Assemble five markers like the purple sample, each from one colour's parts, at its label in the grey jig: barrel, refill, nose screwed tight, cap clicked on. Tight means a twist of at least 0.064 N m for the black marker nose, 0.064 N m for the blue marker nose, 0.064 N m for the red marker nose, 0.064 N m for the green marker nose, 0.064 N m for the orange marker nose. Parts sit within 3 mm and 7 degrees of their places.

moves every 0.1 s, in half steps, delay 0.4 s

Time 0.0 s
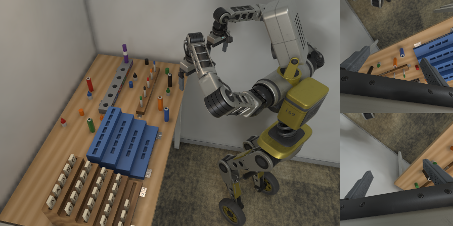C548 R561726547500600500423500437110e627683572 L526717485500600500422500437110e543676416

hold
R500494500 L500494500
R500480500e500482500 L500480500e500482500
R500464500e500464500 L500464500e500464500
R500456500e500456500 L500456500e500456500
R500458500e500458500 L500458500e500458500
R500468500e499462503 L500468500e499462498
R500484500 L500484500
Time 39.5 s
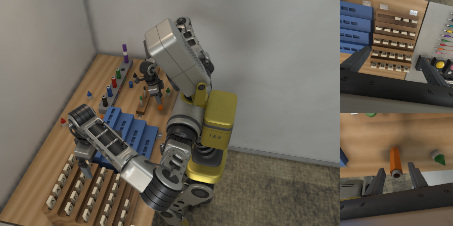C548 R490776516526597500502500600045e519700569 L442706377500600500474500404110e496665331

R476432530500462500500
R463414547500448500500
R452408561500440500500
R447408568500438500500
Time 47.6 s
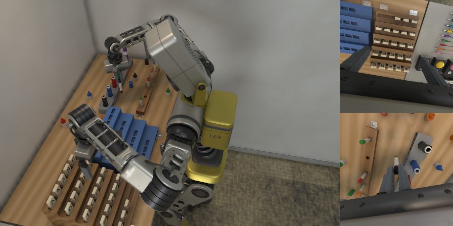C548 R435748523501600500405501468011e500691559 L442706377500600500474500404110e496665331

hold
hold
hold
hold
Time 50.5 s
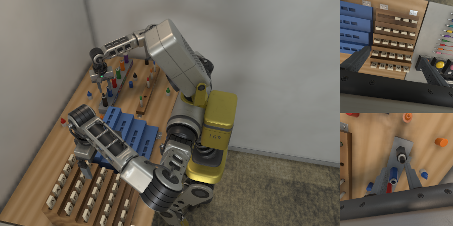C548 R420761522500600500405500468037e484697548 L442706377500600500474500404110e496665331

R579508591
R577508592
R579508591
R580508592
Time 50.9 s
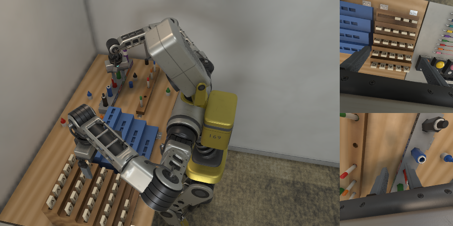C548 R437761541499600500405500468037e502696562 L442706377500600500474500404110e496665331

R580508592
R577508592
R576506590
R573506585
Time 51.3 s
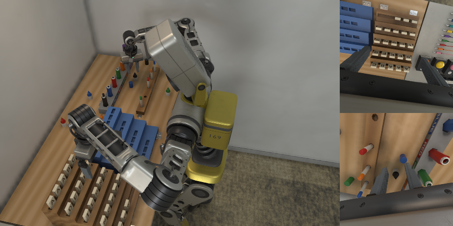C548 R454763561500600500405500468037e523701570 L442706377500600500474500404110e496665331

R560506571
R546506554
R527504530
hold
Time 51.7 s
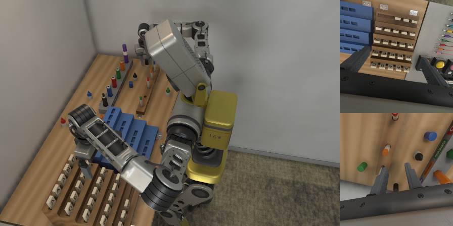C548 R471765581500600500405500468037e540706572 L442706377500600500474500404110e496665331

hold
hold
hold
R500516500
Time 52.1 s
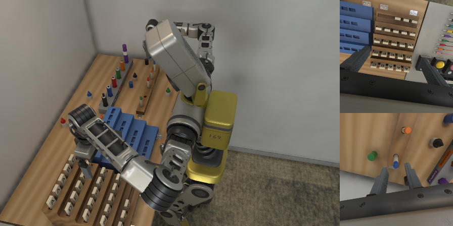C548 R479766590500600500405500468037e549709571 L442706377500600500474500404110e496665331

R500532500
R500532500
R500522500500500500471
hold
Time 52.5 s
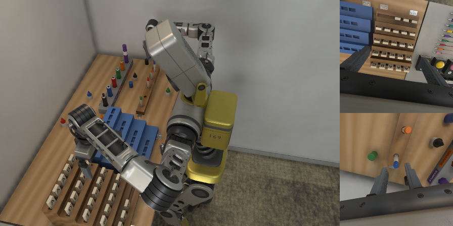C548 R479766590500600500405500468037e549709571 L442706377500600500474500404110e496665331

R500502500
hold
R500496500
R500470500500500500496
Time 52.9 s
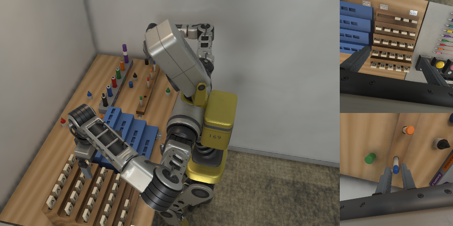C548 R479772590500600500405500468011e548709571 L442706377500600500474500404110e496665331

R496446498
R486448488
R472462472
R444468447e455476503
R419470425e429464502
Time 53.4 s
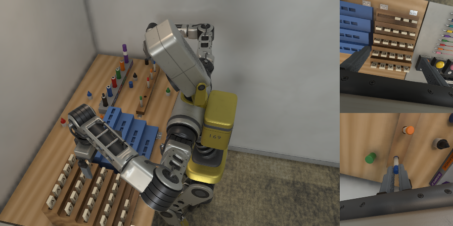C548 R479769590500600500405500468011e548709571 L442706377500600500474500404110e496665331

R405470414
R404470412
R407472413
R407472413
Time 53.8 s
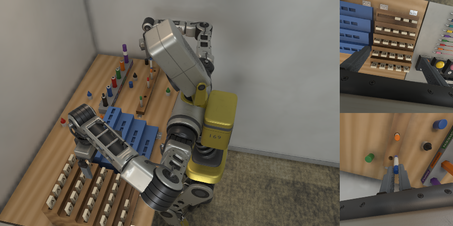C548 R472760584500600500405500468011e543706572 L442706377500600500474500404110e496665331

R407470413e402468467
R407470413e403466457
R408470415
R410472418
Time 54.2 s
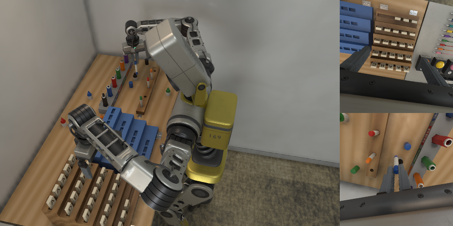C548 R452753565500600500405501468011e524699570 L442706377500600500474500404110e496665331

R424484429
R443496446
R468500470
hold
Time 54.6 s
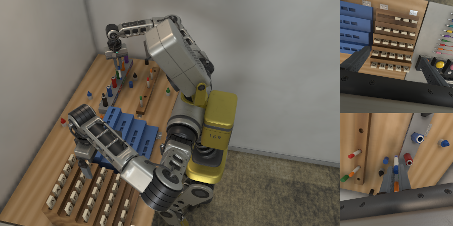C548 R434748549501600500405501468011e502692561 L442706377500600500474500404110e496665331

hold
hold
hold
hold
